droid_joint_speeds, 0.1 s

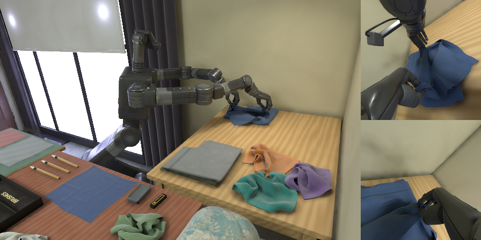R joints 97 4 -86 38 -127 58 -131, 784 -76 843, 12 -1 -99, 99 -10 13, 0, tips 16 54 118, 24 62 126, 3 56 123, -13 54 122, -27 55 109. L joints 95 26 -82 89 57 -69 50, 624 52 844, 1 0 -100, -96 27 -1, 1, tips 13 -44 122, 16 -60 125, 5 -60 125, -13 -56 122, -27 -57 109. Torso joints 172. Base. Camera 186 -1423 1413, 6 92 -40, 99 -10 -7

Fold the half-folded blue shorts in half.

[-0.09, -0.08, -0.02, -0.14, -0.02, -0.22, -0.06, 1.00, 0.000, 0.000, 0.000, 0.000, 0.000, 0.000, 0.000, 0.000, 0.000, 0.000, 0.000, 0.000, 0.000, 0.000, 0.000, -0.09, 0.02, -0.01, -0.09, -0.05, 0.11, -0.07, 1.00, 0.000, 0.000, 0.000, 0.000, 0.000, 0.000, 0.000, 0.000, 0.000, 0.000, 0.000, 0.000, 0.000, 0.000, 0.000, 0.000, 0.000, 0.000, 0.00]
